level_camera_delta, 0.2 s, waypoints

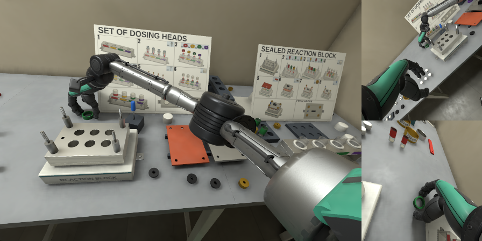R -290 372 437, 0 100 -1, -97 0 26, 49, tips 15 15 124, 24 78 125, 7 79 125, -10 40 66, -21 39 59. L -380 165 51, 0 100 0, -8 0 -100, 37, tips 15 -21 124, 23 -73 126, 6 -73 125, -10 -40 66, -22 -39 60. Base. Head -30 28. Camera 389, 8 64 76, 99 -12 0

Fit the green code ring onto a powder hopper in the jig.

R500506500500501500501t500499500m499500500r500500500l499500500 L500500500500500500501t500500500i500500500m500500500r500500499l500500498 B500500500
